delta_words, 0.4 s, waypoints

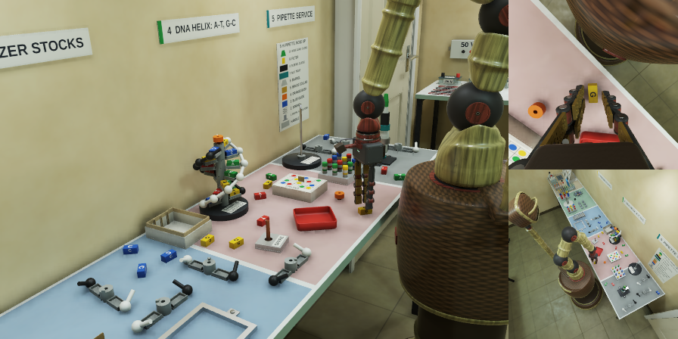R 290 558 1192, 0 100 0, 22 0 -98, 32. Base. Camera 603, -2 35 94, 100 5 0

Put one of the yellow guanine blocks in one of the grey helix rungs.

R down 15 ccw 1
